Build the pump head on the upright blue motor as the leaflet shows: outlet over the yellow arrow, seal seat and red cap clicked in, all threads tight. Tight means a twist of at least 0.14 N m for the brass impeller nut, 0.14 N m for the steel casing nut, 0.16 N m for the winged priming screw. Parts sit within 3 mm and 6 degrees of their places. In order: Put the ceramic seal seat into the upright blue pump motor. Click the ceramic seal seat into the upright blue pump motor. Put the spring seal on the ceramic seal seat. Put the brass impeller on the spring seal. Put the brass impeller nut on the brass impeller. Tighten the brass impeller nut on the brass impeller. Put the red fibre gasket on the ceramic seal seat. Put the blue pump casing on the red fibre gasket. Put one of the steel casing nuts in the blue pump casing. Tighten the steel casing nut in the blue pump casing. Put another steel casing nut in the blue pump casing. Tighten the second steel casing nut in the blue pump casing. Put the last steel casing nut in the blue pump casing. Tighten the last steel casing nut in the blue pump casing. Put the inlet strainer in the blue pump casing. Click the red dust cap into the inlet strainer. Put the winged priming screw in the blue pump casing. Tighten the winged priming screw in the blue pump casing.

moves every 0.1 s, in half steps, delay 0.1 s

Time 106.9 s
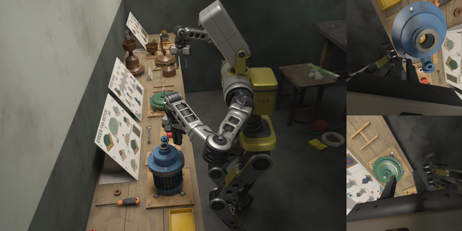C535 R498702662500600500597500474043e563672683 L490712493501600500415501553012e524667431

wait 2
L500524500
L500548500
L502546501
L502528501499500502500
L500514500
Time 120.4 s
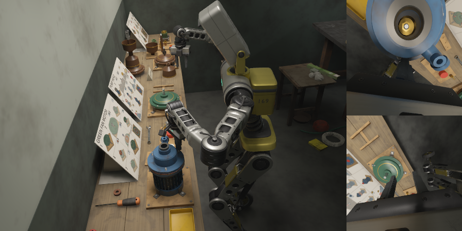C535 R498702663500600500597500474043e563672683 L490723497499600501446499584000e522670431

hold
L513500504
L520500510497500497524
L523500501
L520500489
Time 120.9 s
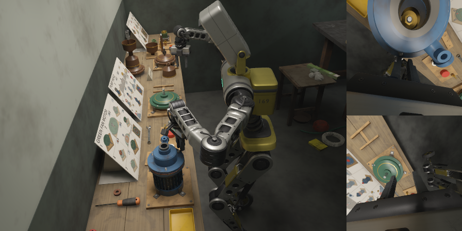C535 R498702662500600500597500474043e563672683 L493723498500600500446500584024e521669432

L514500488
hold
hold
hold
hold
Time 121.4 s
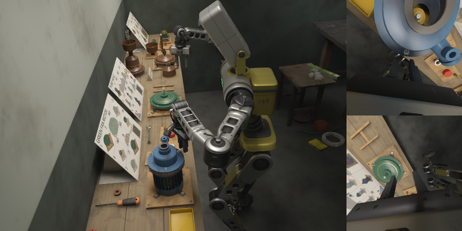C535 R498702662500600500597500474043e563672683 L495723496500600500446500584024e524670430

L496500501500480500495
L493500504500462500500
L490500505500454500500
L492500506500454500500
L493500504500454500500
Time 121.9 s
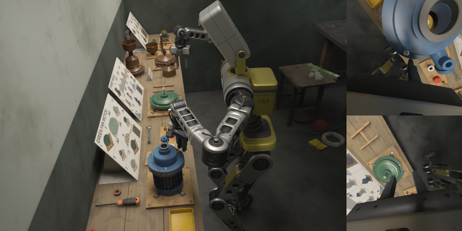C535 R498702662500600500597500474043e563672683 L493723497500600500426500567019e522670431

L491500502500456500500
L488500490500472500500
L487500480
L489500480
L493500488
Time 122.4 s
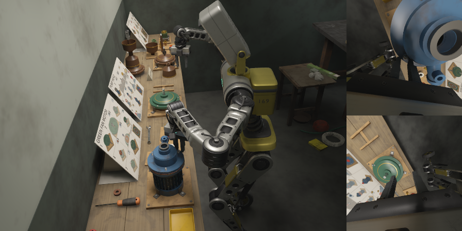C535 R498702662500600500597500474043e563672683 L491723495500600500411501546019e523670431

L495500494
L499500498500500500481
L500500500
hold
hold
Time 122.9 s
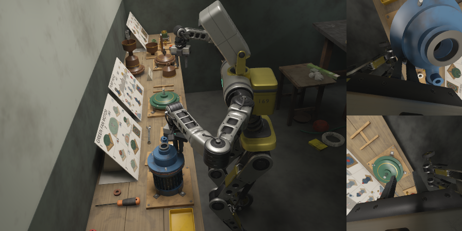C535 R498702662500600500597500474043e563672683 L490723494501600500411501546012e524671430

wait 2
L500500500502522501500
L502500501502542501500e504494499
L502500501500550500500
L502500501500550500500
L502500501500552500500
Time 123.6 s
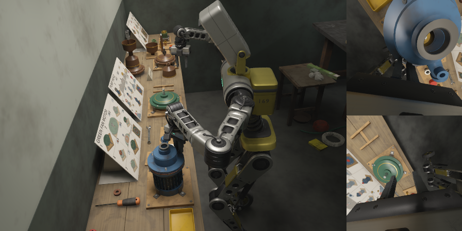C535 R498702662500600500597500474043e563672683 L490723493500600500428500569012e524670430

L500500500500550500500
L500500500500532500500
hold
L500500500500504500500
hold
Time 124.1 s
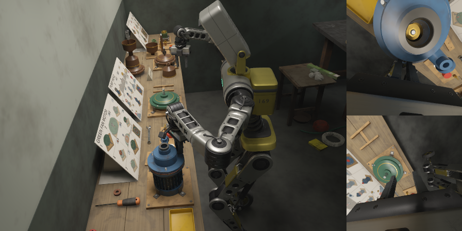C535 R498702662500600500597500474043e563672683 L490723493500600500449500586013e525670430

L500500500500504500500
L500500500500518500500
L500500500500532500500
L500500500500538500500
L500500500500540500500
L498500499500540500500
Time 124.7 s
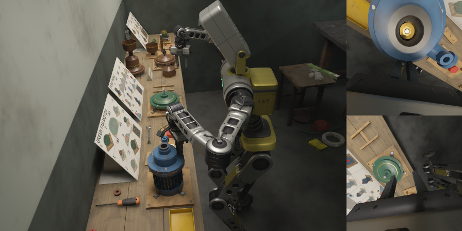C535 R498702662500600500597500474043e563672683 L491723493500600500465500594014e525671430

L498500499500536500500
L500500500500522500500
hold
L499500502500502500500
hold
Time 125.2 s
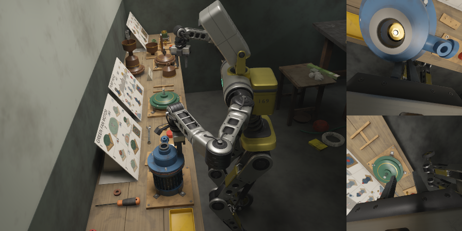C535 R498702662500600500597500474043e563672683 L491723493500600500489500599014e525671430

L499500502500500500510
L499500502500500500505
hold
hold
L501498498
hold
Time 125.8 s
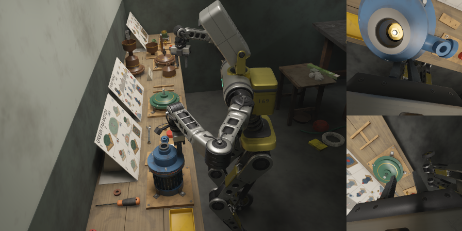C535 R498702662500600500597500474043e563672683 L490723493500600500489500599019e525671430

L500500500
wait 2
L500476500
L499450502
L492430514500504500500e480472513
L480426532500508500500e456464529
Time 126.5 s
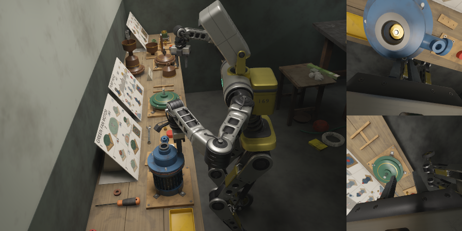C535 R498702662500600500597500474043e563672683 L490718493500600500489500599019e525669430

L460436563500510500500e427458549
L444456590500512500500
L438486603500512500500
L437516604500512500500
L439548599500512500500
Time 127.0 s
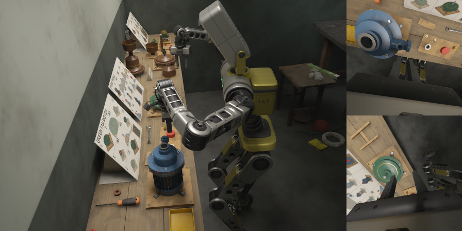C535 R498702662500600500597500474043e563672683 L479704511500600500498500600019e505660445

L444572590500512500500
L454594576502512501500e453530567
L463606562501514502500e464540556
L470616545501514502500e471556548
L477622535502512501500e478564537
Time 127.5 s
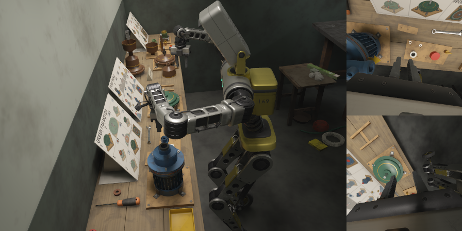C535 R498702662500600500597500474043e563672683 L466724533501600499510501600019e489666466

L485620523502510501500e487556530
L492610512501510502500
L494588505501510502500
L498566501
L500536500500504500500
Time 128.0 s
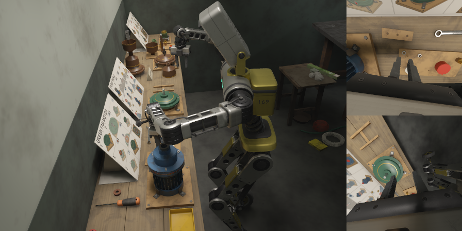C535 R498702662500600500597500474043e562673683 L462752539500600500520500598019e486681473

L501512498
hold
hold
hold
L498524499500496500500
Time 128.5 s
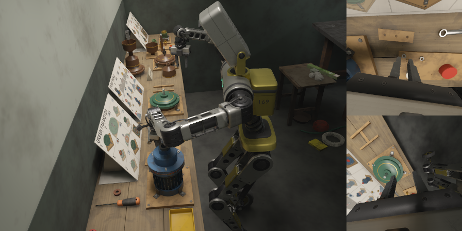C535 R498702662500600500597500474043e562673683 L462757539500600500521500598019e486683474

L498546499500494500500
L501548498500496500500
L498532499
L500520500
L500510500
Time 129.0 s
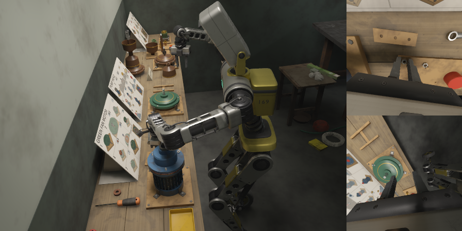C535 R498702662500600500597500474043e562673683 L462766539500600500519500598019e486688475

L500504500
hold
L500500500500500500481
hold
L500500500
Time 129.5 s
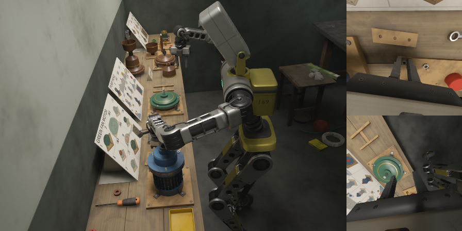C535 R498702662500600500597500474043e563673683 L462767539500600500519500598012e486689475

hold
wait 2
L500488500
L500472500
L499446498500498500500e498466491
L499422496500496500500e500456485
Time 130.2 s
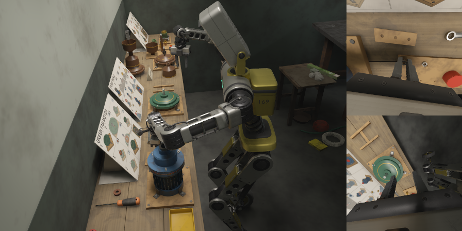C535 R498702662500600500597500474043e562673683 L462763539500600500519500598012e486687475

L500402492500494500500e502448480
Re498502499 L500390485500494500500e506444475
L499384477500494500500e511444470
L498386466e514446469
Re500500500 L498392451499494498500e522448461
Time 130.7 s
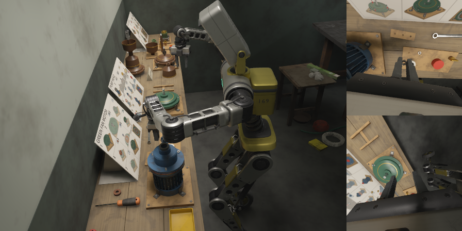C535 R498702662500600500597500474043e563672683 L462735535499600500513500599012e487673469

L497398441
L497410426500494500500
L496418415500494500500
L496440401498494499500
L494460394498494499500
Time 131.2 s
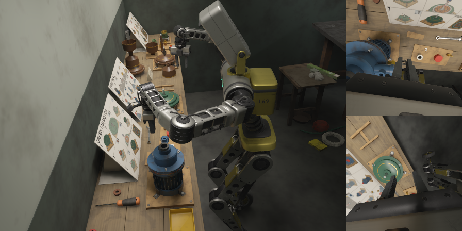C535 R498702662500600500597500474043e563672683 L461710516500600500508500600012e496663455

L493484398500494500500e553500441
L496504409
L497522434498496499500
L497530460
L499522481
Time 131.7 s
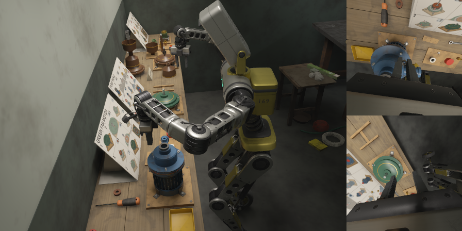C535 R498702662500600500597500474043e563672683 L460710493500600500504500600012e508664441

hold
hold
hold
hold
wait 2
L498526499
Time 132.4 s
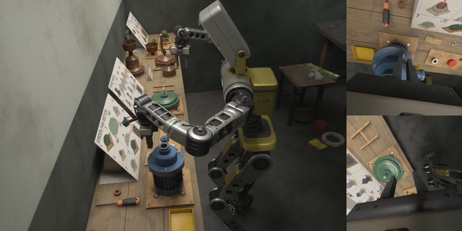C535 R498702662500600500597500474043e563672683 L460712492500600499504501600012e509665440

L498548499
L500546500
L500528500
L500516500
L501510498
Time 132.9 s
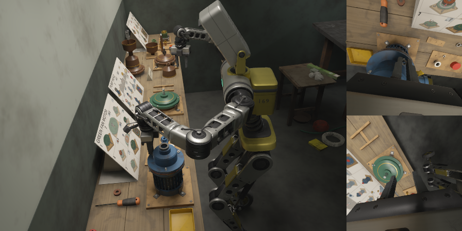C535 R498702662500600500597500474043e563672683 L459720492500600499504501600012e509668440

L501508498
L500508500
L500508500
hold
L499502502
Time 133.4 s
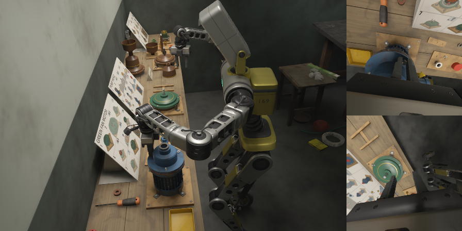C535 R498702662500600500597500474043e563672683 L459722491500600499504501600012e509669440

hold
hold
L499502502502516501500
L499502502502532501500
L499502502500544500500
L499502502500552500500e497496503
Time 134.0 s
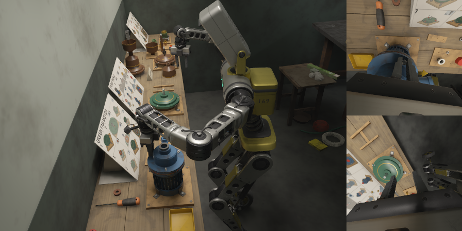C535 R498702662500600500597500474043e563672683 L459722491500600500519500598012e510669439

L499502502500558500500
L499502502500558500500
L499502502500554500500
L499502502500548500500
L499502502500544500500
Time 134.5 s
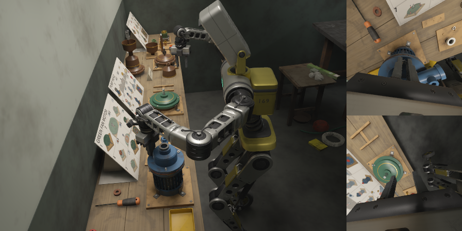C535 R498702662500600500597500474043e563672683 L460722492500600500564500577012e509669440

L499502502500538500500
L499502502500522500500
L499502502500508500512
hold
hold
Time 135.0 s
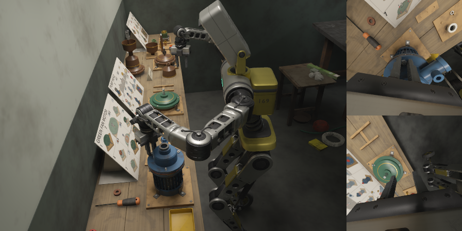C535 R498702662500600500597500474043e563672683 L460723492500600500579500561024e509670440

hold
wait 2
L487500515
L475502528500496500500
L471504519500476500500e477490522
L475504494500454500476
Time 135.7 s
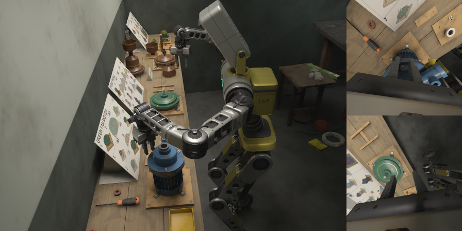C535 R498702662500600500597500474043e563672683 L456723496500600500577500564024e506670442

L480500475500448500500
L487502467500454500500
L500502465499468502500
L513500470499482502500
L520498489500492500500
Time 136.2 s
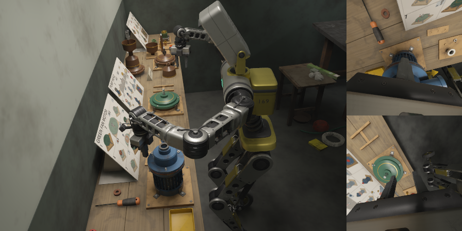C535 R498702662500600500597500474043e563672683 L453723489500600500547500588000e507669442

L521500508
L509500517
L501500517
L507500531
L519500541
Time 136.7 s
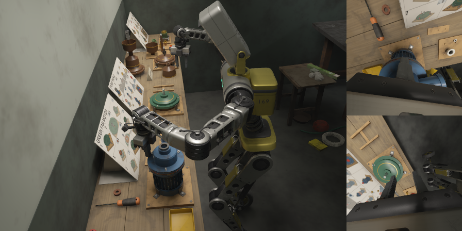C535 R498702662500600500597500474043e563672683 L456723490499600499545501589000e508669440

L526500531
L521500513
L513500512
L503500518
L480500503
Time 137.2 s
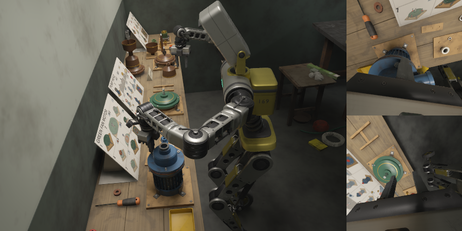C535 R498702662500600500597500474043e563672683 L460723497500600500546500589000e507669442

L464500475
L471500450
L492500443
L509500469e520496483
L516500501
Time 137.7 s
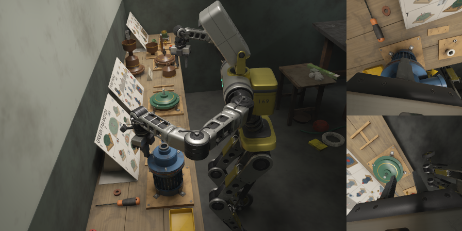C535 R498702662500600500597500474043e563672683 L455723488500600500545500589000e508670441

L510500516
L501500517
L505500531
L516500543
L526500533
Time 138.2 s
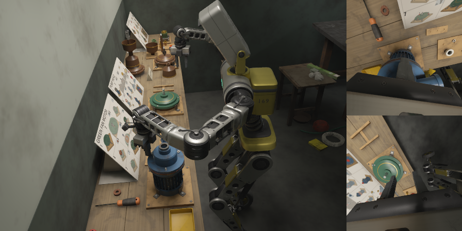C535 R498702662500600500597500474043e563672683 L456723492500600499546501589000e508669441

L521500513
L513500512
L503500518
L480500503
L464500475
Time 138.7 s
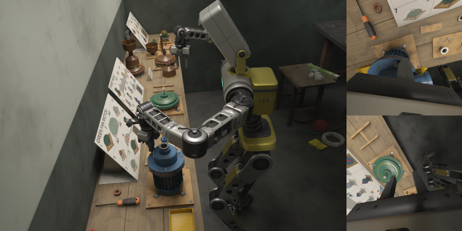C535 R498702662500600500597500474043e563672683 L459723498500600500546500589000e506669442

L473500450
L492500443
L509500469
L516500501
L508500515
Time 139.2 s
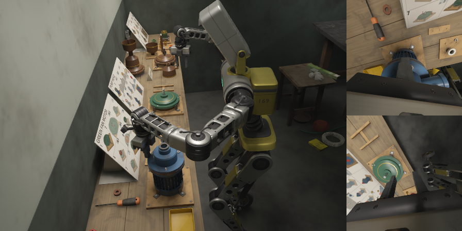C535 R498702662500600500597500474043e563672683 L456723488500600500546500589000e509670440

L499500516e491494508
L505500531e488488511
L517500541e488492511
L520498531e494500505
hold
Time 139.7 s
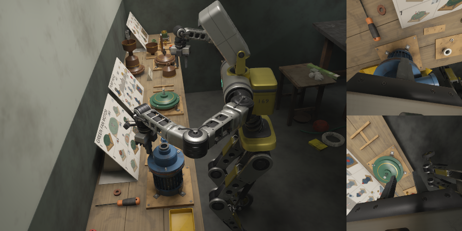C535 R498702663500600500597500474043e563672683 L457723495500600499546501589000e507669442

hold
hold
hold
L508500500
L514500502
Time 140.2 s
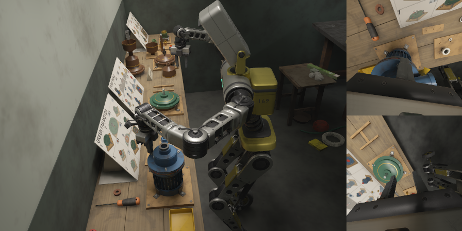C535 R498702662500600500597500474043e563672683 L458723495500600500546500589000e507669442

L512500510
L502498515
L481498501
L463500476
L473500452
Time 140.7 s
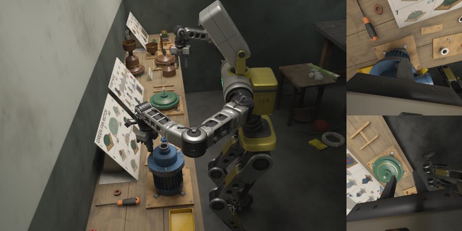C535 R498702662500600500597500474043e563672683 L457723496500600500546500589000e506669443

L491500445
L509500469
L516500501
L508500515
L499500516
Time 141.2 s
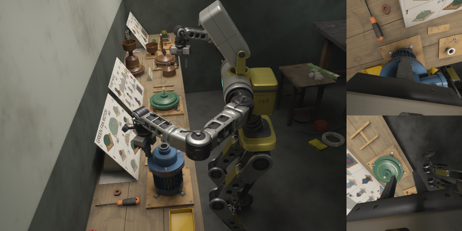C535 R498702662500600500597500474043e563672683 L456723489500600500546500589000e509670440

L506500529
L518500539
L524500530
L523500515
L514500515
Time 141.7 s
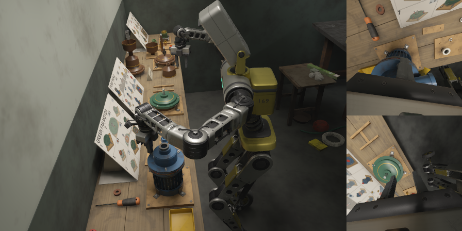C535 R498702662500600500597500474043e563672683 L458723495499600500546501589000e507670442

L504500516
L479500500e491494508
L464500475e497494503
L473500452e511496491
L491500445
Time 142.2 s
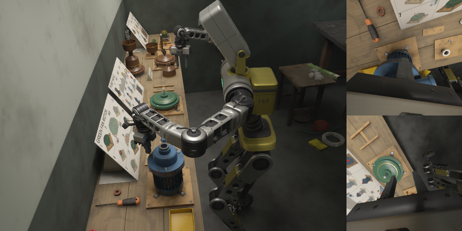C535 R498702662500600500597500474043e563672683 L455723494500600500546500589000e506669443

L507498469
L515498500
L510500516
L501500517
L506500529
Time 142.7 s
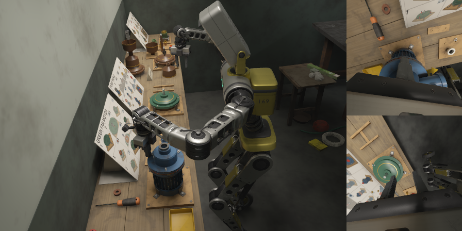C535 R498702662500600500597500474043e563672683 L456723489500600499545501589000e509669440

L517500541
L526500531
L523500515
L513502512
L503500518
